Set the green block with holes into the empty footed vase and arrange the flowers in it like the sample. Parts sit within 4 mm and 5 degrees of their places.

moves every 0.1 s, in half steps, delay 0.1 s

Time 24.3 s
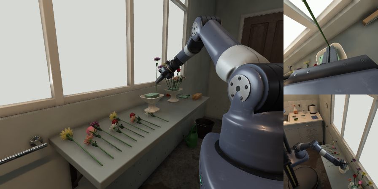C512 R527529505438569537571530564003e568461403

hold
hold
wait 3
R499498497
R497498497
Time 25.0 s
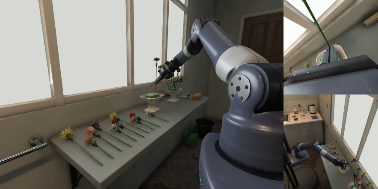C512 R527529506437568538571530563003e567463404

hold
hold
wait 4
R490500509
R482504518
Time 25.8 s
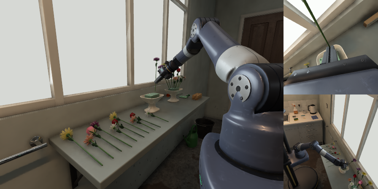C512 R526529506437568538571530563003e567462403

R484512513
R490516502
R496518494
R498520490
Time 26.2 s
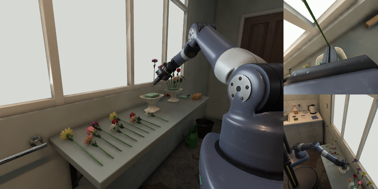C512 R523532509437568538571530564003e565467406

R497526486
R498528484
R499526487497498501500
R499520491496498500500
